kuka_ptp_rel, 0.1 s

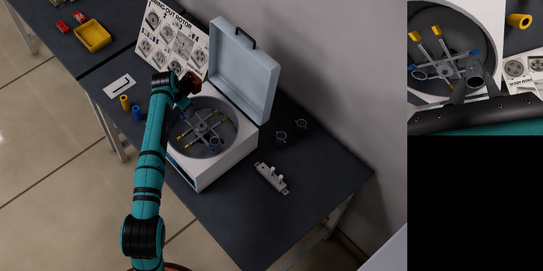R joints -81 9 86 -15 71 50, 235 729 201, 28 20 -94, -56 83 0, 39. Base. Camera 286 -316 1709, 0 51 -86, 99 -9 -5

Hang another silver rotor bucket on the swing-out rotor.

PTP_REL {A1 -0.01, A2 0.10, A3 1.27, A4 -0.15, A5 -1.31, A6 0.40}
GRIP(29.2)
